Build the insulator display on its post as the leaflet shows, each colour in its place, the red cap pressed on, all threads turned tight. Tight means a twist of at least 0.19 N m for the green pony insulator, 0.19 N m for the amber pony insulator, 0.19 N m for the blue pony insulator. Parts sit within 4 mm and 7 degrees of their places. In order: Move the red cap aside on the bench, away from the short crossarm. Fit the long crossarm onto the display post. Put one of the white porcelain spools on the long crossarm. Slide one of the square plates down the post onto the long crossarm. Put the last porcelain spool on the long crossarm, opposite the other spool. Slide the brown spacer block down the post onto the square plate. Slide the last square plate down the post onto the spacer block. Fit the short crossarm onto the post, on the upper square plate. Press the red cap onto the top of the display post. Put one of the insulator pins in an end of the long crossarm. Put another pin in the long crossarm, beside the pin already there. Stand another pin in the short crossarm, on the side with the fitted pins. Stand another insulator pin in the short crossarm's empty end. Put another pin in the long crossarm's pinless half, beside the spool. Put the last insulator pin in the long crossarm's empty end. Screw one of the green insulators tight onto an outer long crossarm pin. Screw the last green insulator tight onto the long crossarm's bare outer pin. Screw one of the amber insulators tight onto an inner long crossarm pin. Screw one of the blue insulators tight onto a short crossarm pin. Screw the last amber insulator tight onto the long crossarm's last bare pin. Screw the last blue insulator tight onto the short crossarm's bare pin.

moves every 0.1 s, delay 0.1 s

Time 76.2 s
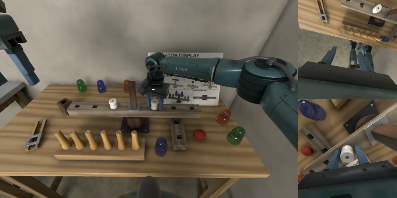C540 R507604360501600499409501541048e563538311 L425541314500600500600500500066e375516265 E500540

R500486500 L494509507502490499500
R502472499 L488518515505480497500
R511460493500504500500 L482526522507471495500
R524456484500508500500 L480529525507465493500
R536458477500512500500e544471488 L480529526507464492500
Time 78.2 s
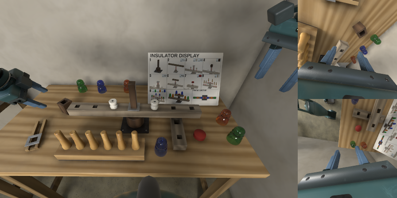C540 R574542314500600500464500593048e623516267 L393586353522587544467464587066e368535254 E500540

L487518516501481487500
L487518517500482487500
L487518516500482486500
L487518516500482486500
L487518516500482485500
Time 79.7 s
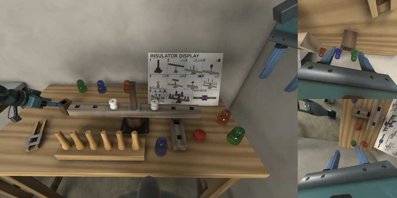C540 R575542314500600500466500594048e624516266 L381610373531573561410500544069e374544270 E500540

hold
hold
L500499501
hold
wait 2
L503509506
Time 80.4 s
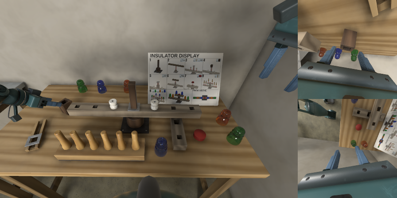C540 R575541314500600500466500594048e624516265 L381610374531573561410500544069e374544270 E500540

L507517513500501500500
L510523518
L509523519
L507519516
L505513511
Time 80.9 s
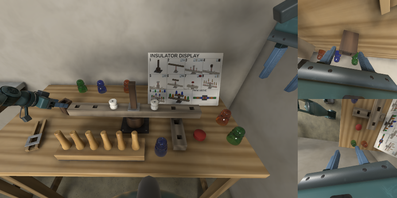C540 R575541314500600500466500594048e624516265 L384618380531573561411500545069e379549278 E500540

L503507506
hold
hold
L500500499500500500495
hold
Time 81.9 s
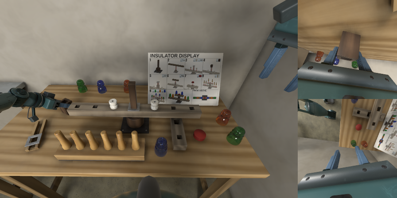C540 R575541314500600500466500594048e624516265 L386622383531573561411500545056e382552282 E500540

hold
L500500500500500500495
hold
L500500500500500500495
hold
L500500500500500500504
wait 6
L500485500
L503468499499501500500
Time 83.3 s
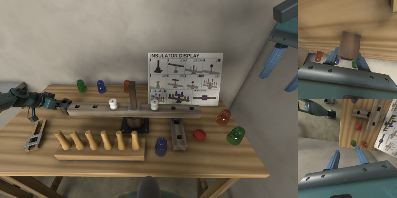C540 R575541314500600500466500594048e624516265 L386622383531573561411500545052e382552282 E500540

L514452497498506502500
L527446493497512503500
L535442492497515504500
L537442491497516503500
L538443490497517502500
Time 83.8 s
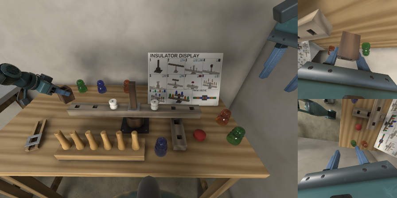C540 R575541314500600500466500594048e624516265 L397596381537577552419498559052e379540278 E500540

L538444490497518502500
L541445491498518502500
L543446490498518501500e512477512
L548451489498518500500e514478512
L552457488499519499500e516481515
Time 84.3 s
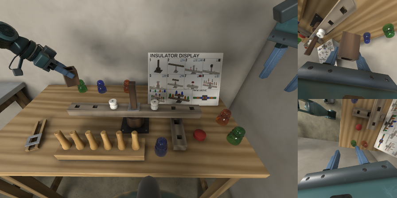C540 R575541314500600500466500594048e624516266 L418567375548580535441499581052e382528281 E500540

L558465487499520498500e517486514
L562473486500519498500e518489516
L566482485500518497500e518494516
L567489485501518497500e520496518
L568495485501518496500e522498519
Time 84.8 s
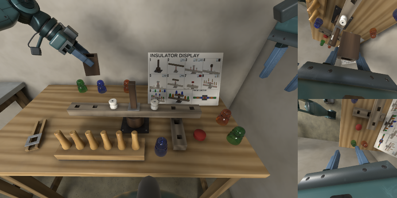C540 R575541314500600500466500594048e624516266 L449553368559579517471501596052e390521288 E500540

L567498486501517495500e524500519
L565499486501515494500e525502520
L559502488501513495500e524504517
L539511492501509497500
L518519496501504498500
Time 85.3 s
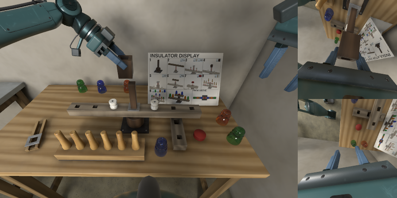C540 R575541314500600500466500594048e624516266 L482553361567574500499500600052e403521298 E500540

L503516499
hold
L499500500500500500500
L500499500
L500500500
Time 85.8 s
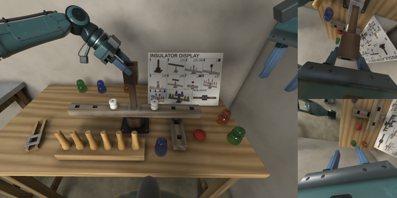C540 R575541314500600500466500594048e624516266 L484558361568573499501500600052e404524299 E500540

L500504501
L499508502499500501500
L499510502
L499509501
L500506500
hold
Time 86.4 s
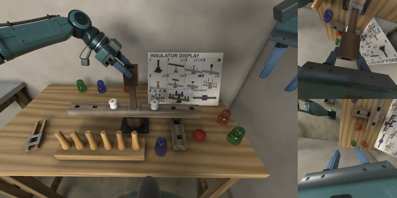C540 R575541314500600500466500594048e624516266 L484561361568574498501501600052e404526300 E500540

hold
hold
L500507501
L500517501
L499529502
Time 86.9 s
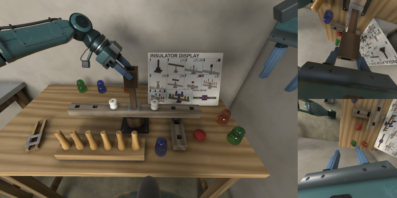C540 R575541314500600500466499594048e624516266 L484564361567574498501501600052e404526300 E500540

L499536502e498514501
L499541502e498516501
L499542502e499517501
L499541503
L499538503
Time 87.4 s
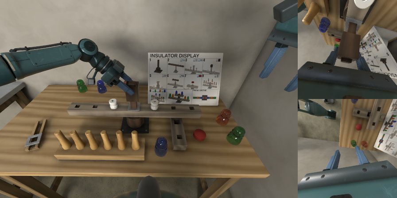C540 R575541314500600500466499594048e624516266 L484582361568574499501501600052e403533301 E500540

L499529503
L499520503
L499510503
hold
hold
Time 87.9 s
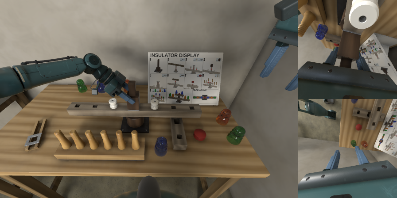C540 R575541314500600501465499594048e624516266 L484593361568574498502501600052e404540301 E500540

L499501503500499500513
hold
hold
hold
L499498499
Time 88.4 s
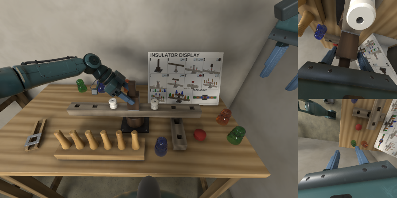C540 R575541314500600500466500594048e624516266 L484593361568574499501501600065e404540301 E500540

L491489500
L480479500
L465472498500500502500
L453472494499499504500e477481484
L444482489498497507500e473481479
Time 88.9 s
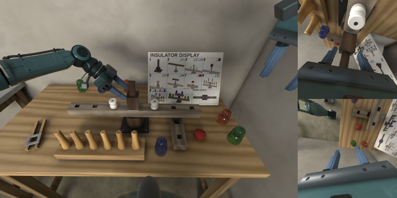C540 R575541314500600500466500594048e624516266 L473584361566575499500501600065e399537298 E500540

L439495484497496510500e472487476
L436502482496496513500e473491473
L435502482496496513500e476492474
L436504482497495513500e477493472
R500500500 L436507482497495513503e479495472
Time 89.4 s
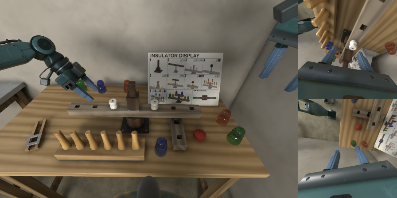C540 R575541314500600500466500594048e624516265 L441582353551586499492506600065e385531285 E500540

L436510482497495513500e482498475
L437514482498495513500e483501475
L438519483498494513500e485504476
L439523484498494514500e487506477
L441529484498494514500e489508480
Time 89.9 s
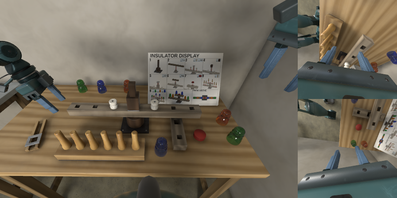C540 R575541314500600500466500594048e624516266 L408589344530595500481507598068e375530272 E500540

L444534485499494513500e491508484
L446538485499494512500e493507487
L448539485499494513500e494509488
L452538487500494512500e495510489
L458536489500495510500e497509493
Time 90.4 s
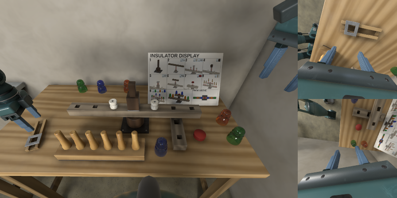C540 R575541314500600500466500594048e624516265 L380607336508600500469503595068e371534263 E500540

L472532493500497507500
L488528497
L498516500
L500506500
hold
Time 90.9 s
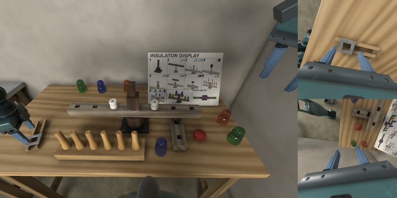C540 R575541314500600500466500594048e624516265 L370621333500600500466500594068e370538263 E500540

hold
L500511499
L500522498
L500525497
L501519499
L501511500
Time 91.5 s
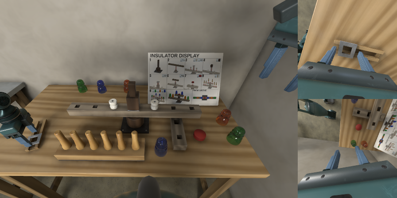C540 R575541314500600500466500594048e624516265 L370627332500600500466500594068e371540264 E500540

hold
hold
L500499500500500500493
hold
L500500500500500500493
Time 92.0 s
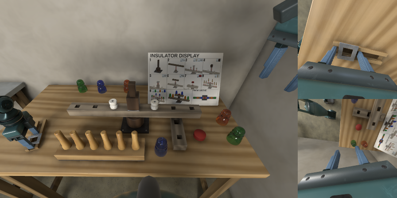C540 R575541314500600500466500594048e624516266 L370630332500600500466500594061e371541265 E500540

hold
L500500500500500500493
hold
hold
hold
L500485500
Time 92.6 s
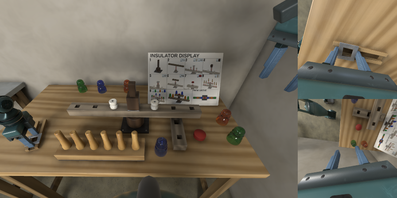C540 R575541314500600500466500594048e624516265 L370630332500600500466500594053e371541265 E500540

L503468501
L516454504500502500500e497486491
L529448507500504500500e499485496
L538446510500505500500e502483503
L540447510499505500500
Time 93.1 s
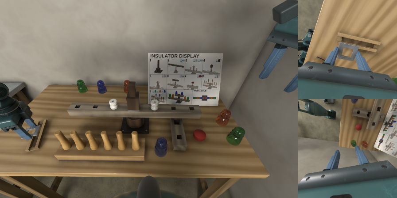C540 R575542314500600500466500594048e624516266 L376614334500600500469500595053e370537262 E500540

L542447511499505500500
L542448511500505500500
L543449511500505500500
L545451511500505500500e515478521
L549455512500505500500e519476524
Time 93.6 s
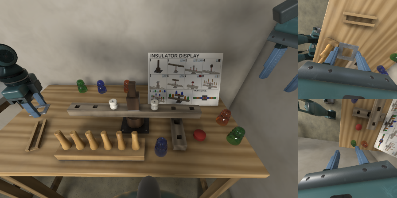C540 R575542314500600500466500594048e624516266 L398587339500600500477500597053e374528268 E500540

L552460513500505500500e523477527
L557467515500506499500e527479530
L560474516500506499500e532481533
L563482516500505500500e535486533
L564489516500505500500e540488533
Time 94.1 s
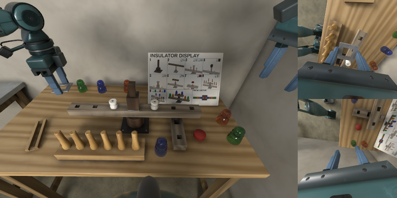C540 R575541314500600500465500594048e624516266 L426567347500600500486500599053e386517282 E500540

L565495517500505499500e543491532
L565498517500505499500e547494531
L565500517500505500500e550497529
L565501517500505500500e554499526
L563501516500504499500e555502522
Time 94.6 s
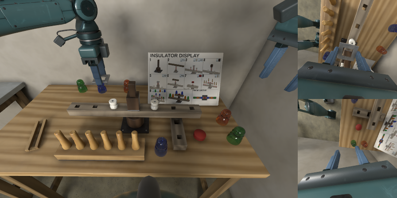C540 R575541314500600500466500594048e624516266 L459564355499600500495500600053e410512299 E500540

L557503514500504499500e552506517
L537512510e534509511
L517520505501501500500e514509506
L503516502
hold
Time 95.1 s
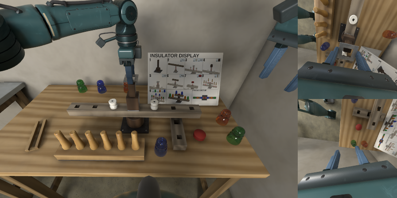C540 R575542314500600500466500594048e624516265 L483569361500600500501500600053e431516307 E500540

hold
hold
L499503500
L498507499501501500500
L498509499
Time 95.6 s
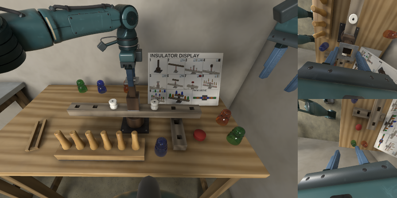C540 R575541314500600500466500594048e624516265 L483570361500600500501500600053e431516307 E500540

L499507500
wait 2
L500500500
hold
L500501500
L500507500
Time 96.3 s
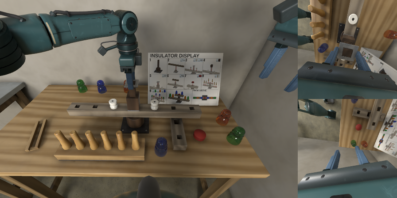C540 R575541314500600500466500594048e624516265 L482574361500600501502499600053e429518307 E500540

L500515500
L499524500
L499529501
L499525501
L499517501
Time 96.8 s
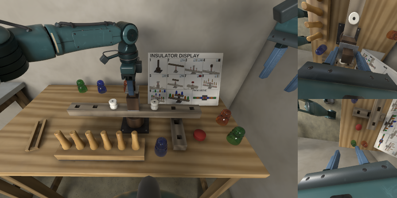C540 R575541314500600500466500594048e624516266 L482582361500600501502499600053e429522308 E500540

L499508501
hold
hold
hold
L499500501501500501513
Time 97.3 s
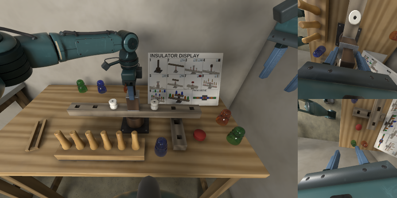C540 R575542314500600500466500594048e624516266 L482587361500600501502499600053e428524309 E500540

hold
hold
L501500499500500500500
R497506502501504500503 L501492500e502493499
R490517506505513500500 L500478500e502486497
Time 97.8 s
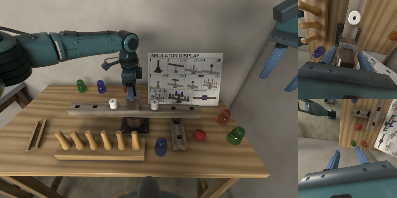C540 R575542314500600501466499594048e624516265 L482587361499600501502499600066e428524309 E500540

R484529510508522501503 L498462498500501500500
R480537513511529502500 L494450494500504500500
R478540514512531504503 L483450486500511500500
R477539514512531505500 L467461474500521500500
R478537513511529506500 L455472464500528500500e447485476
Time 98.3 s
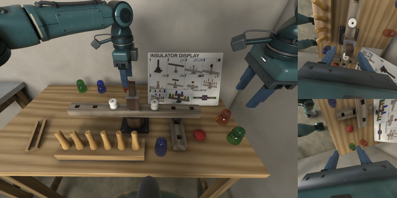C540 R566558320501599517510483598055e624519267 L477566357499600502512498599066e425515305 E500540

R478535513511528507500 L451476461500532500500e445489471
R480534512511526508504e495504510 L451477460499532500500e447494468
R482533511510525509500 L451478459499532500500
R482531510510524509500 L451478459499532500500
R482530510510523509500 L451479460499532501500
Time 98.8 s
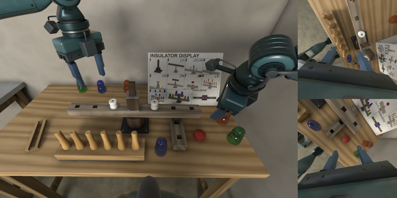C540 R556576327501594535556470577059e622522273 L453554337500600501563499578066e398510290 E500540

R482529510509522510504 L451479460499532501500
R483529510509521511500 L451478460499532500500
R484527510509520511500 L456481464499528500500e472509463
R485526510509519511500e487512518 L465484471500523500500
R485526510508519511504e486515519 L477490481499516501500
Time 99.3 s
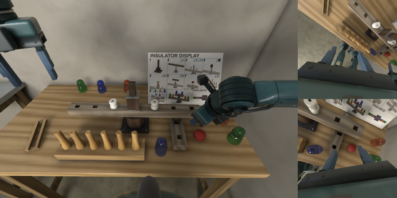C540 R547591332502587550585472545063e617528282 L429543318501600501594499535066e379515271 E500540

R485526509508518512500e487520517 L489496491
R485527509508518512500e486523517
R485526509508518512500 L500500500500500500500
R485525510509517513503
R485526510509516513500
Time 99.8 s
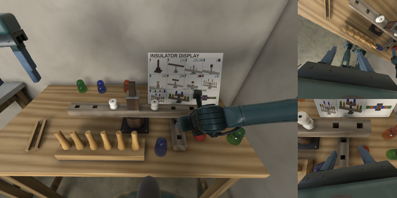C540 R539605337503579562598487512070e609539292 L425541314500600500597500525066e376517266 E500540

R489526512507512511500
R494524515504507507500
R498517514
R499508507
R500502502500500500500
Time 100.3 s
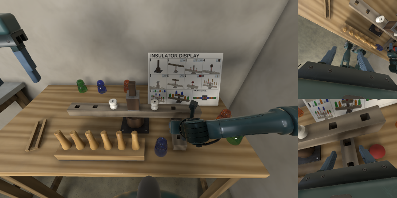C540 R535616344503573568600500496070e603551295 L425541314500600500597500525066e375517266 E500540

hold
hold
R501506507500501500500e496499503
R502513515500502500500
R502519520500502500500
R502520519
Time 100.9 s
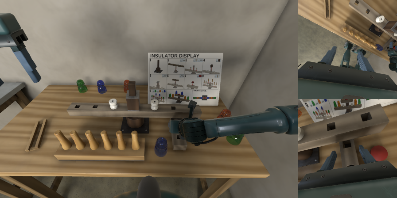C540 R535619347504573568600500495070e602552296 L425541314500600500597500525066e376517266 E500540

R501516516
R500511511
R500506506
hold
hold
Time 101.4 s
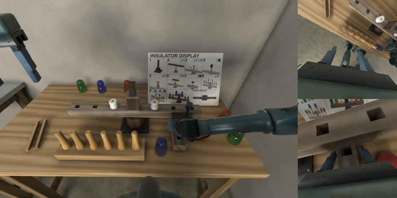C540 R536626354504573568600500494070e599555297 L425541314500600500597500525066e376517266 E500540

R500500500500500500493
R500500500
R500500500500500500493
hold
R500500500500500500493
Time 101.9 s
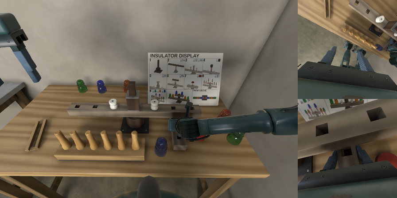C540 R536626354504573568600500494058e599555297 L425541314500600500597500525066e376517266 E500540

hold
R500500500500500500493
hold
hold
R500500500500500500504
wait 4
R500495490
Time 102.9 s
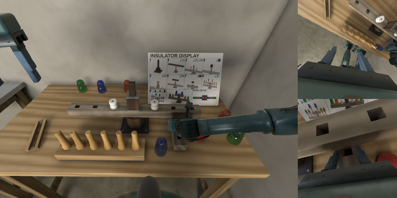C540 R536626354504573568600500494054e599555297 L425541314500600500597500525066e376517266 E500540

R499490479
R498490467e507497496
R498495459e505501496
R497499454e503506496
R497500452e502509496
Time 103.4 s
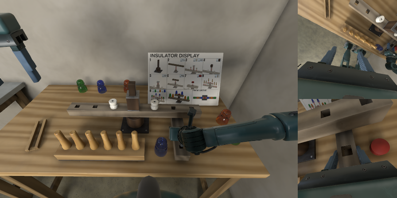C540 R535623339504573568600500494054e602555296 L425541314500600500597500525066e376517266 E500540

R497499452499500500500e498503501
R497496455498499499500e489488511
R497481468493495497500e491469512 L500500500
R497464483488490494500e500455506
R497453494485487492500
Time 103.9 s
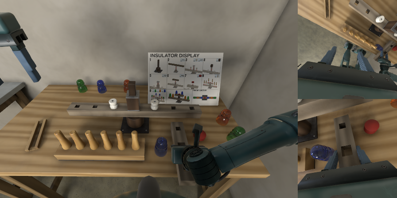C540 R533618318503577563600497499054e600552298 L425541314500600500597500525066e376517266 E500540

R497450498485486492500
R496447500485485494500
R496446500484484495500
R495444500484483496500e506461486
R495443500484482496500e503466488
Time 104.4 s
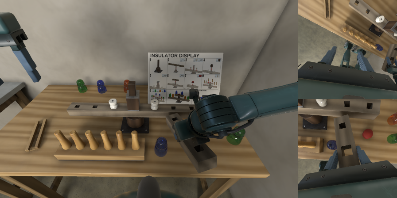C540 R532592317499592539596489527054e605528294 L425541314500600500597500525066e376516266 E500540

R494440500484481498500e501472490
R494439500483480500500e498479493
R493439505484478502500e495484498
R491442510486476505500e490489503
R488449519490475509500e489495507
